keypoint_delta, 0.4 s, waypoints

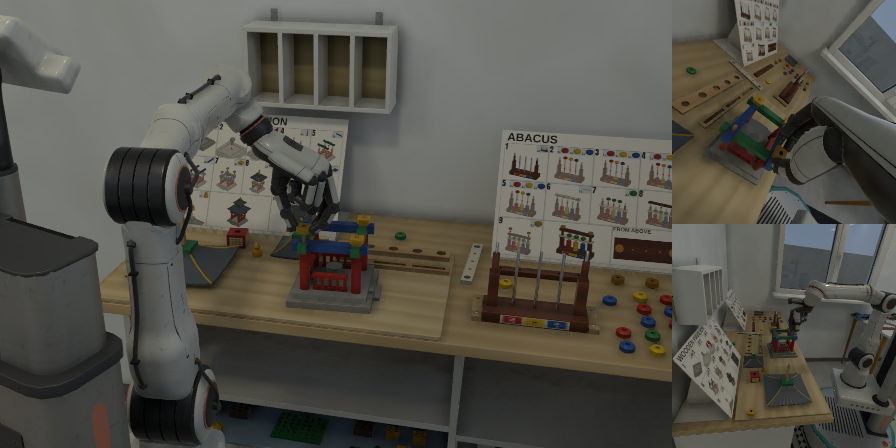R -58 569 1347, 1 100 -1, 99 -1 -12, 21, tips 22 45 177, 34 88 178, 9 87 178, -14 61 79, -31 60 72. Base. Camera 751, 0 39 92, 100 -1 0

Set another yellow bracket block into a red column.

R500503500515499498486500501t500512497i499494498m499493497r500500500l501499501
